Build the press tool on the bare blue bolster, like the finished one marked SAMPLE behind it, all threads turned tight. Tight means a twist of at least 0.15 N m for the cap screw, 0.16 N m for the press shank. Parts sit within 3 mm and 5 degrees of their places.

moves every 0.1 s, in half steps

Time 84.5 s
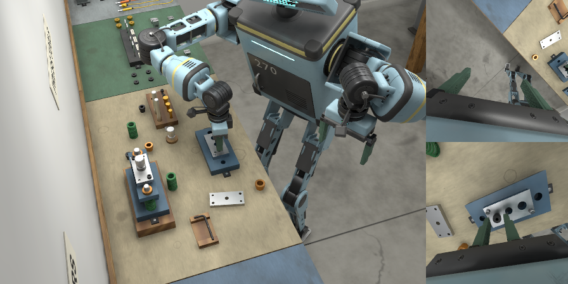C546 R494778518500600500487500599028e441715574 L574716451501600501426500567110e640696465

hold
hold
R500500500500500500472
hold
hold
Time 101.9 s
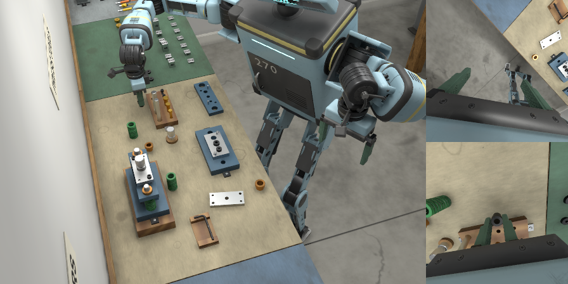C546 R420780581500600500470500596023e433716657 L573717451501600501426500567110e640695465

R517380489500494500500e495468492
R534388476502486500500
R559410458502474500500
R578436441500462500500
R590468434500458500500
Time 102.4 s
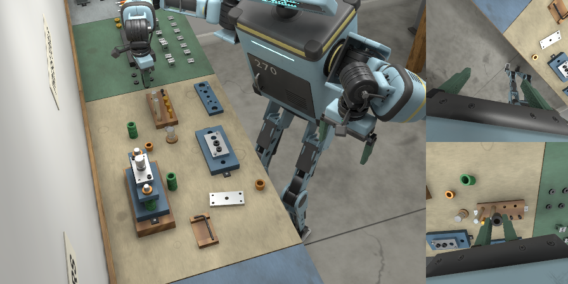C546 R432754573499600500453500588023e430708650 L574716451501600501426500567110e640696465

R596486430500456500500e479476417
R597502427500456500500
R596510430500456500500
R596520430500458498500
R594526430500458498500e497496392
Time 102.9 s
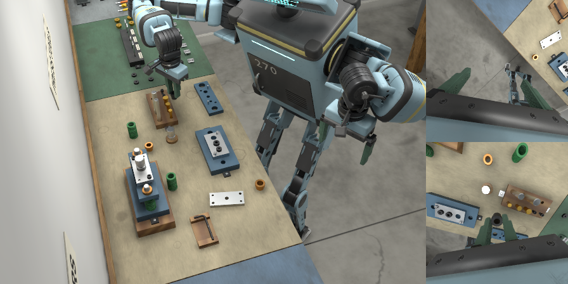C546 R458754554499600500422499562023e426705624 L574717451501600501426500567110e640696465

R594536432500458498500e505500387
R592542432500458500500e511510387
R588552436500460500500e519522389
R580556439498464500500e525526398
R563564454498474498500e525534422
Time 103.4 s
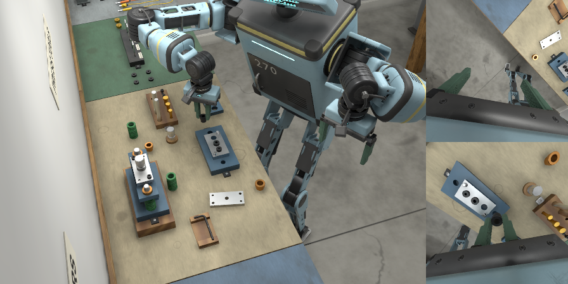C546 R483766537499600500404499528023e431708593 L574716451501600501426500567110e640696465

R542562467500486498500
R521546485
R506528496
R500510500498500500500
hold
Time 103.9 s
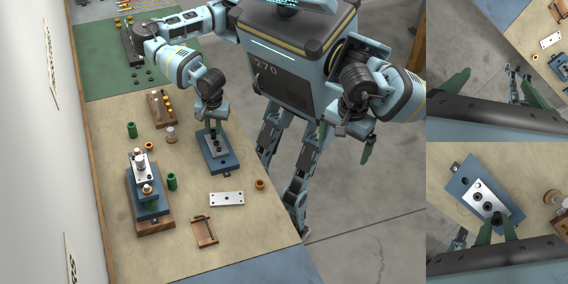C546 R489777533500600500402500522023e433714586 L573717451501600501426500567110e640696465

hold
hold
R498500500
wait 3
R500510500
R500518502500498500500
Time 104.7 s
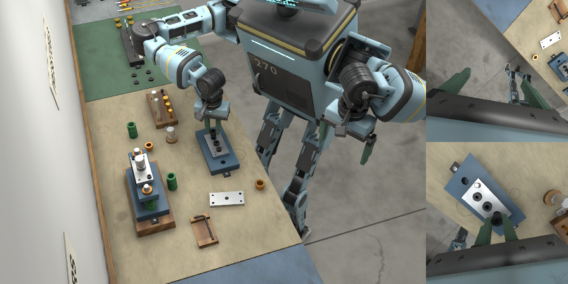C546 R489778533500600500402500522023e433714586 L574716451501600501426500567110e640696465

R500522502
R500518500
R500514500
R500510500
R500506500
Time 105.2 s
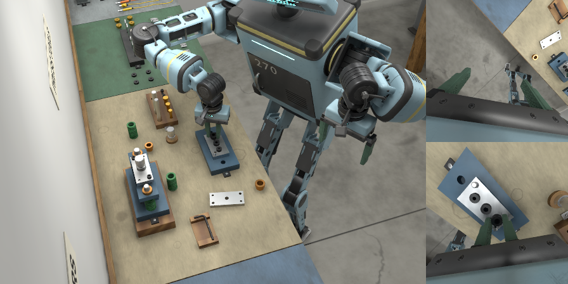C546 R489782533500600500402500521023e433717586 L574717451501600501426500567110e640696465

hold
hold
hold
R500494500
R500488500500508502500
R500488500500544502500
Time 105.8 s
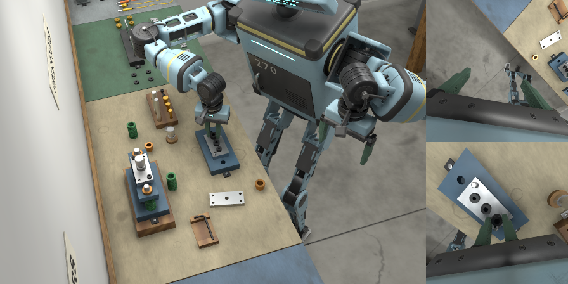C546 R489781533500600500403500524023e434717586 L573717451501600501426500567110e640696465

R500494500500582500500
R500498500500600500500e498502500
R500500500498596500500
R500502500498562500500
R500504500
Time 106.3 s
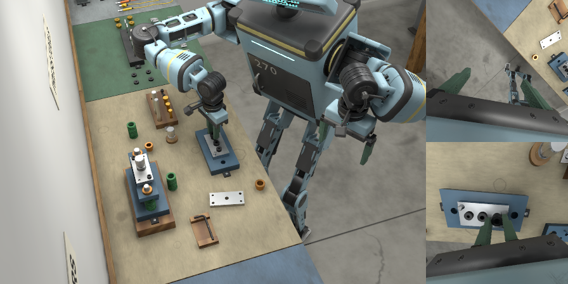C546 R489781533500600500445500583023e433718586 L574716451501600501426500567110e640696465

R500506500500504500500
R500508500
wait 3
R500504500
R500500500
hold
R500500500500500500511
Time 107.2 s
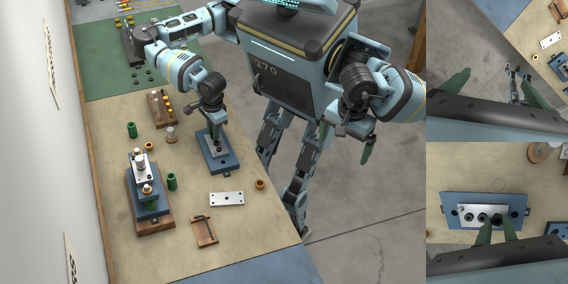C546 R489781533499600500446500584023e433718586 L573717451501600501426500567110e640696465

hold
hold
hold
R500498500
R500488500
R500480500
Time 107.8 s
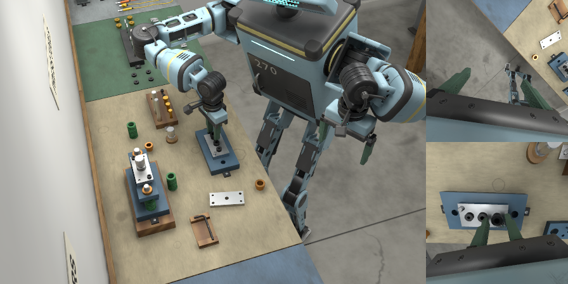C546 R489780533500600500447500584034e433717586 L573716451501600501426500567110e640696465

R498484500
hold
hold
R500500500500500500466
hold
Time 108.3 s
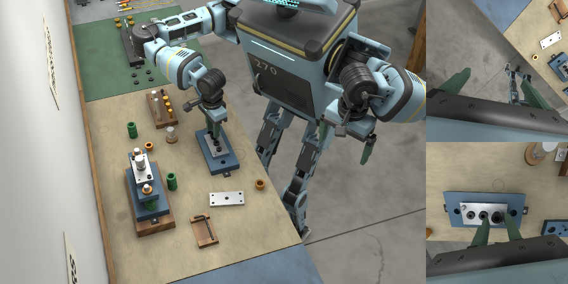C546 R489778533499600500446500584026e433716586 L573717451501600501426500567110e640696465

hold
hold
R500502500
R500510500
R500520500
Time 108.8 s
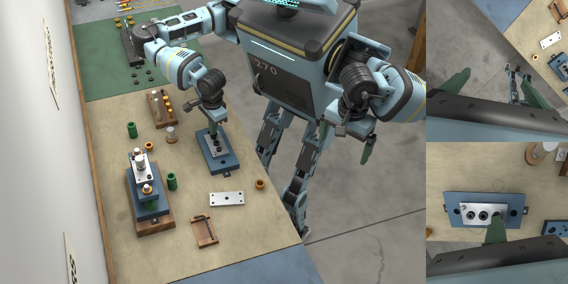C546 R489778533499600500446500584000e433717586 L574716451501600501426500567110e640696465

R500524500
R500530500
R500536500
R500536500
R500532500
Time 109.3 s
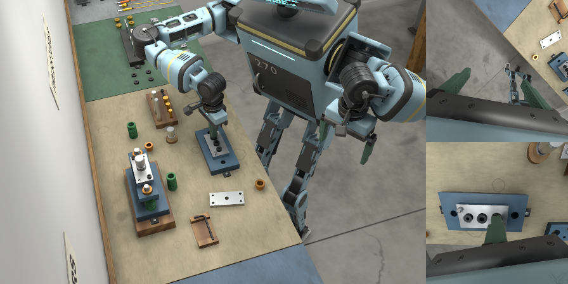C546 R489781533499600499446500584000e433719586 L574716451501600500426500567110e640696465

hold
hold
hold
hold
R500508500
R496484502502502500528e498482504
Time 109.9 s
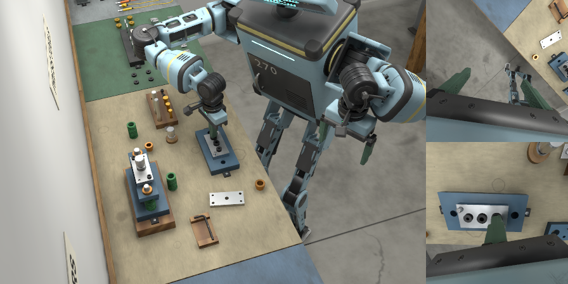C546 R489781533500600500447500584000e433719586 L574717451501600501426500567110e640696465

R479448511500512500500
R460420525498524500500
R439422542500538500500
R423432549500548500500
R415444552500554500500
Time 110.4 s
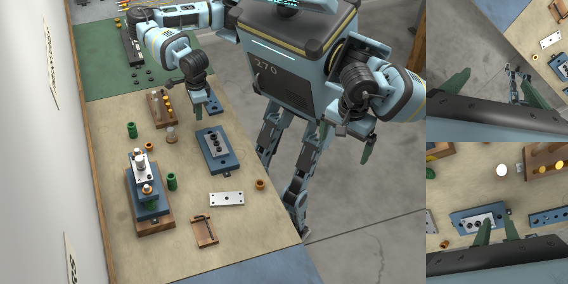C546 R474763542500600500476500597028e428709601 L574716451501600501426500567110e640696465

R413450554500554500500
R411458554500554500500e492478599
R409464554500556500500
R407474556502558500500
R409486556502556500500
